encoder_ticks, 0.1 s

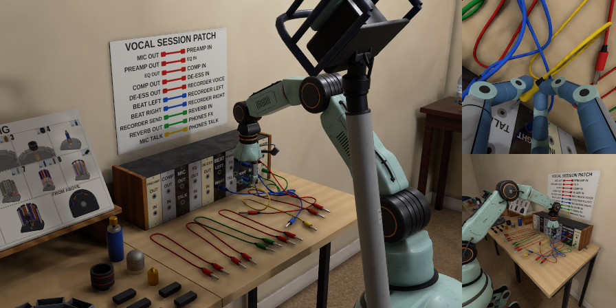R joints 9 28 78 2 64 -112, 548 -85 67, -1 0 -100, -21 98 0, 5, tips 0 -16 146, 6 5 144, -5 5 143. Torso joints 131. Base. Camera -597 1187 782, 65 -68 -33, -72 -69 0
2149,2364,2930,2071,2773,774,5,0,-16,146,6,5,144,-5,5,143,131,0,0,2048

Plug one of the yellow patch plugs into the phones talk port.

2145,2385,2908,2069,2769,765,20,1,13,127,-13,-15,125,8,-15,129,131,0,0,2048
